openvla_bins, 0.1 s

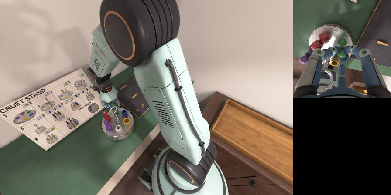R -199 49 683, 0 62 78, 80 -47 37, 10, tips 0 -13 145, 12 6 145, -11 7 145. Base. Camera 1504, 0 -62 -78

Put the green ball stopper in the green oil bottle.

128 128 128 128 128 128 0 128 128 128 128 128 128 128 128 128 128 128 128
